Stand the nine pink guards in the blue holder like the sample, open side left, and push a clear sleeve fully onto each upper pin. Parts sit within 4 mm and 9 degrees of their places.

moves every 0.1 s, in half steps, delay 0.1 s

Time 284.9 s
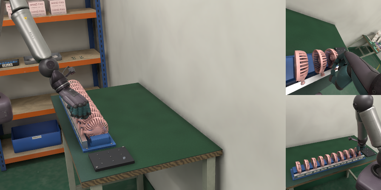C519 R433633574497600503590504456000t518536606i520552608m506544566r490542559l479540554e369506608

hold
R500504502502500500500
hold
hold
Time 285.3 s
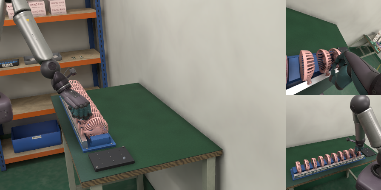C519 R433635577497600504590504456000t518536606i520552608m506544566r490542559l479540554e370508611

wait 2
R500498498
R500498496
hold
R500498496
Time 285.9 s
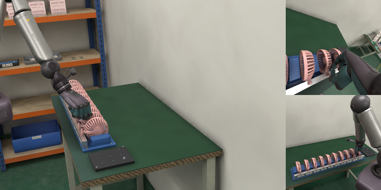C519 R433635577497600504590505456000t518536606i520553608m506544566r490542559l479540554e370507610

hold
hold
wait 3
R494502499505500494500e497506512
R488502499509500489500
